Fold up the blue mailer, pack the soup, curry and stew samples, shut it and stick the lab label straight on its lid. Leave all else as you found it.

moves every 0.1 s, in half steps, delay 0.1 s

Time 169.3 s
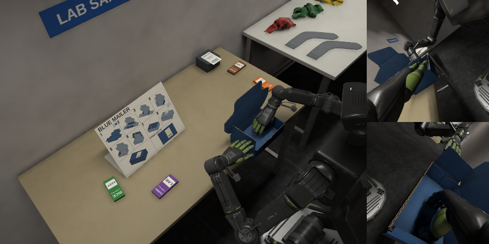C549 R591830516499600500428500431058t515510624i522583625m504583625r487586622l472588609e676808539 L550814457524594525435534432030t556396574i526357597m504345600r482355597l460377585e550813374

Lt514562538i496528522m500524518r502514512l503505506
Lt480584545i496529520m500535519r504527519l507511512
Lt446581531i497519512m500530514r504527517l509512512
Lt451555512i498512505m500520505r503521511l508513510
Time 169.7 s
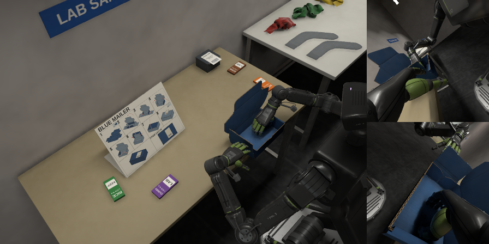C549 R591830516499600500428500431058t515510624i522583625m504583625r487586622l472588609e676808539 L550814457524594525435534432073t562469620i522386621m504378622r486376614l465384594e550813374

Lt467529499m500515502r501512505
Lt486513497i500502501m499511501l502505503
Lt492505498m499507500l501501501
Lm500503500
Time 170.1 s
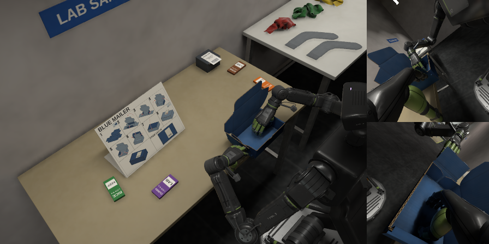C549 R591830516499600500428500431058t515510624i522583625m504583625r487586622l472588609e676808539 L550814457524594525435534432096t518511624i521396625m504397626r487393622l471395602e550813374

Lm500500501
Lm500498500l500501501
Lm500497500
Lm500497499
Lm500497500
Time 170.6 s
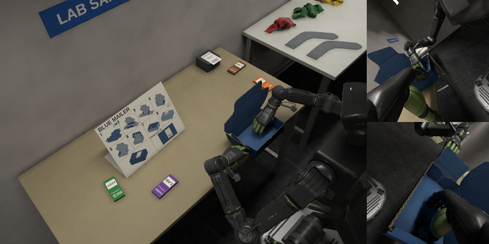C549 R591830516499600500428500431058t515510624i522583625m504583625r487586622l472588609e676808539 L550814457524594525435534432096t515512623i521394624m504397626r487393622l472396602e550813374

Lm500496500
hold
L501496506t500487501i500507501m500508499r500509500l501506503
L505490515t500483501i500512501m500511499r500512500l501509504
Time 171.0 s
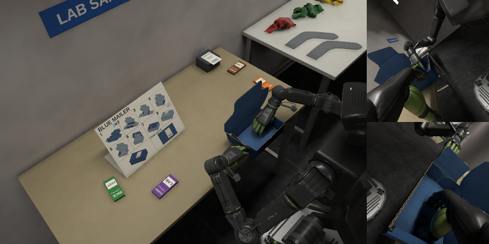C549 R591830516499600500428500431058t515510624i522583625m504583625r487586622l472588609e676808539 L550814457524594525435534432096t515512623i521394624m504394626r487393622l472396602e550813374

L510484527502502498500t500485501i500514501m500511500r500511500l500508504
L514476538503504497500t500488500i500511500m500512500r500511500l500505502
L518472545503504497500t500493500i500511500m500512500r500511500l500511503
L520472547503504497500t500491500i500502500m500501500r500506500l500506502
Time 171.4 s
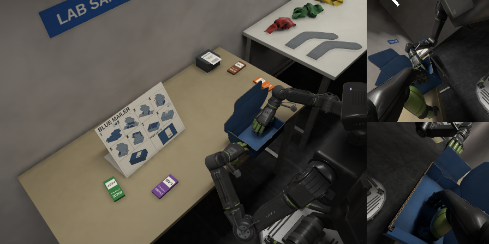C549 R591830516499600500428500431058t515510624i522583625m504583625r487586622l472588609e676808539 L553810463525593526434536434065t515492624i521412626m504411625r487409622l472406607e548813381

L522478544503502497500t501476497i500509499m500503499r500505500l500506501
L521486539503500495500t502465492i499516498m500507499r500503500
L520494537505500495500t500507500i500502500m500503500
L518498535505500495500m500500501
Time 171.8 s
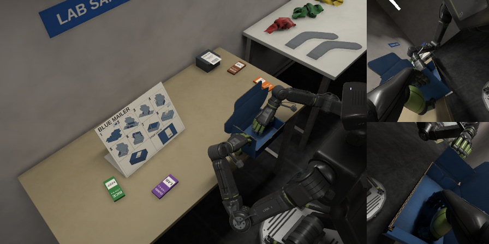C549 R591830516499600500428500431058t515510624i522583625m504583625r487586622l472588609e676808539 L558806472528592528435540436026t516464620i520426624m504420624r487416622l472415609e547814389

L517500533505500495500m500497501
L517502531505500497500
L517508529503500497500m500497501
L514512528503500497500i500497500
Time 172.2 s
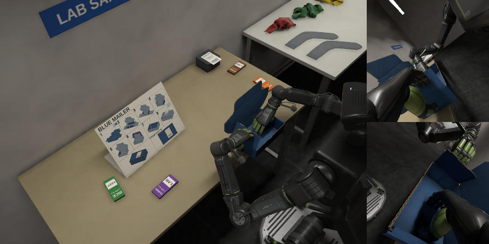C549 R591830516499600500428500431058t515510624i522583625m504583625r487586622l472588609e676808539 L561806478531590531436544437054t515488624i521420625m504419625r487416622l472415609e548816393

L512514526503500497500
L513518522i500496500m499497500
L512520520498500500500
L512522518497500503500i500498500
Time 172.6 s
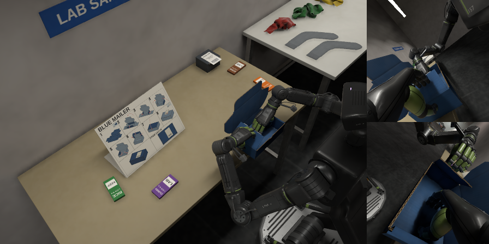C549 R591830516499600500428500431058t515510624i522583625m504583625r487586622l472588609e676808539 L564808482533588533437547438056t515489624i521418625m504419625r487416622l472415609e550818396

L510524516493500506500i499500500m500497500
L508522517488500511500i500501500
L504520520483498518500
L503518522478500523500m500499501
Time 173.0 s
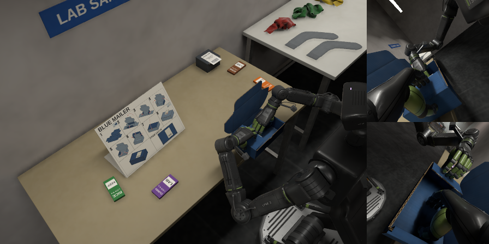C549 R591830516499600500428500431058t515510624i522583625m504583625r487586622l472588609e676808539 L566814486527592527434538435058t515489624i521417625m504416625r487417622l472415609e549818400

L504518520476500523500
L503518516474500524500
L504518509476500523500m500501500
L504516507482500520500m500502500
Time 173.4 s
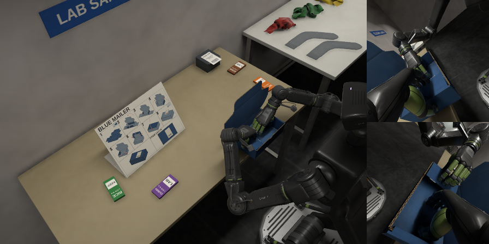C549 R592830516499600500428500431058t515510624i522583625m504583625r487586622l472588609e676808539 L567817489512599511429517431058t515489624i521417625m504415626r487417622l472415609e546813406

L503512505486500513500
Lm500502500
L500502500498500502500m500502500
Lt500499501
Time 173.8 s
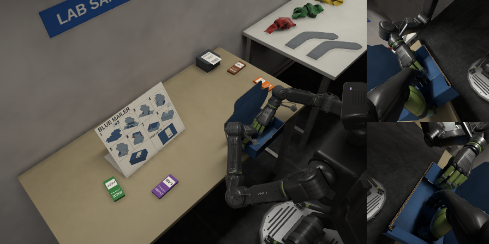C549 R592830516499600500428500431058t515510624i522583625m504583625r487586622l472588609e676808539 L567820489502600501428502430058t515490624i521417625m504416625r487417622l472415609e545811411

hold
Lt500499500
Lt500495500i500505500m500501500r500505500l500506500
L498504500t500501500
L498506500498500500500t500499500i500501500r500505500
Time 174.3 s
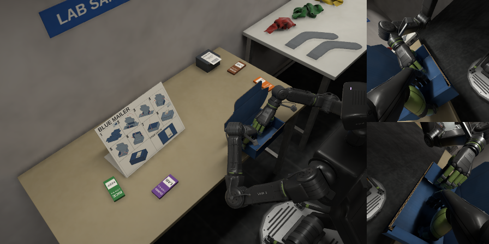C549 R592830516499600500428500431058t515510624i522583625m504583625r487586622l472588609e676808539 L567820489501600502429502430056t515489625i521419625m504416626r487419622l472418609e545811410

L496508499t500492500i500502500m500502500
L496508499i500503500
L496510499498500502500t500493499i500504499m500503499r500502500l500501500
L496510499t500494499i500506499m500504499r500503500l500502500
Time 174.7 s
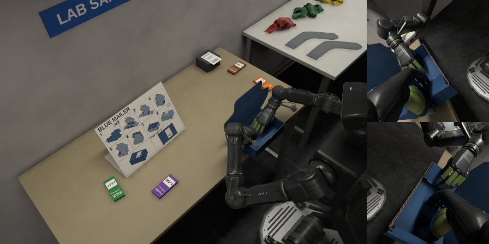C549 R592830516499600500428500431058t515510624i522583625m504583625r487586622l472588609e676808539 L566821489501600501429501430053t515486625i521419625m504417626r487422622l472421609e545811410

L498512498r500503500l500503500
L495512497t500495499i500506500m500503500
L495514497500500498500t500495499m500503500r500502499l500502500
L495514497t500495500r500502499l500502500
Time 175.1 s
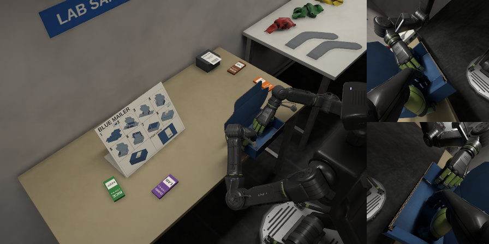C549 R592830516499600500428500431058t515510624i522583625m504583625r487586622l472588609e676808539 L566823488500600501429500430045t515482624i521423625m504421625r487425622l472423609e545812409

L495512495502500498500t500496500i499504500m500502500l500503500
L493510495t500496500m500502500
L493510495502500498500t500496500i500503500m500503500l500503500
L492508493499500496500t500496500i500503500
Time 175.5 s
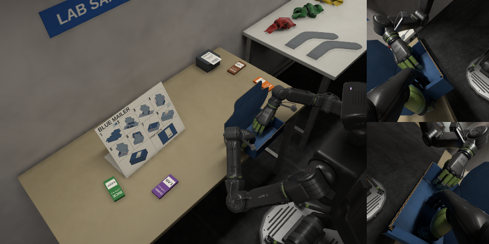C549 R592830516499600500428500431058t515510624i522583625m504583625r487586622l472588609e676808539 L565826487502600501429502430037t515477624i521426625m504425625r488427621l472427609e545813406

L492504491499500496500t500497500i500504500m500503500l500503500
L494504491499500496500t500497499i500505499m500503500
L496504493499500496500t500496499i500506499m500503500l501503500
L497502497t500495499i500507499m500504500
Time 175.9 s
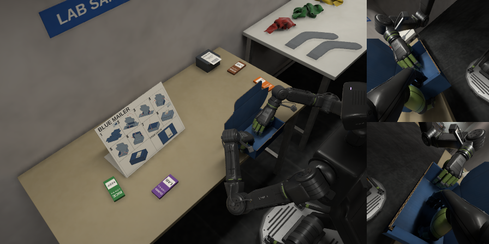C549 R592830516499600500428500431058t515510624i522583625m504583625r487586622l472588609e676808539 L564827485505600502429505430031t516473623i521427625m504426625r488427621l472430609e546813404

Lt500495499
L500500500500500500500t500496499i500508499
Lt500495499i500509499m500505499l500501500
Lt501493499r500501500
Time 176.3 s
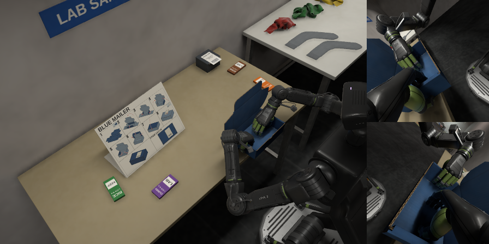C549 R592830516499600500428500431058t515510624i522584625m504584625r487586622l472588609e676808539 L564827485506600502429505430026t515469623i520429625m504428625r488427621l473431609e546813404

Lt501492498i500509498m501505499l500502500
Lt501490498i500511498m501506499l500502500
Lt501489497r500501500
Lt501488496i500511497m500506498
